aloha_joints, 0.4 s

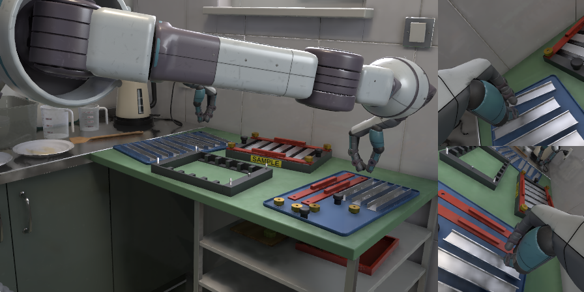R joints 107 36 -87 41 120 -80 -89, 895 -350 71, 0 -6 -100, 1 100 -6, 7, tips 21 44 153, 30 72 155, 6 72 155. L joints 106 51 -85 83 63 -56 38, 890 326 100, -6 0 -100, -100 3 6, 6, tips 21 -45 154, 30 -71 155, 6 -71 155. Torso joints 435. Base. Camera -315 -945 477, 69 67 -27, 71 -71 2
[1.846, 0.883, -1.488, 1.452, 1.108, -0.984, 0.655, 0.05, 0.021, -0.045, 0.154, 0.030, -0.071, 0.155, 0.006, -0.071, 0.155, 1.869, 0.621, -1.512, 0.721, 2.102, -1.389, -1.558, 0.06, 0.021, 0.044, 0.153, 0.030, 0.072, 0.155, 0.006, 0.072, 0.155, 0.435, 0.000, 0.000, 0.000]

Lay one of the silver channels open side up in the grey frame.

[1.800, 0.888, -1.483, 1.393, 1.112, -0.931, 0.598, 0.06, 0.022, -0.045, 0.154, 0.030, -0.071, 0.155, 0.006, -0.072, 0.155, 1.861, 0.619, -1.508, 0.716, 2.100, -1.385, -1.564, 0.06, 0.021, 0.043, 0.153, 0.030, 0.072, 0.155, 0.006, 0.072, 0.155, 0.435, 0.000, 0.000, 0.000]
